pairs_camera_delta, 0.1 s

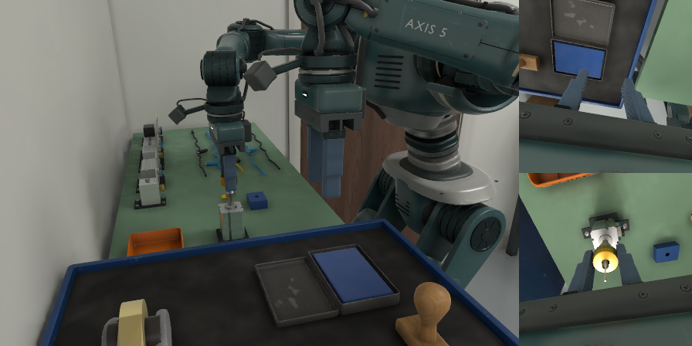R -59 15 779, 3 93 37, -26 -35 90, 31. L 80 8 512, 3 95 32, -17 -31 94, 48. Base. Camera 424, -3 -93 -37

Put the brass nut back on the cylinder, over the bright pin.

R: position x=+0 y=+4 z=+2 rotation rx=-0.1 ry=+0.0 rz=+0.0 grip=-31 | base forward=+0 left=+0 turn_left=+0.0
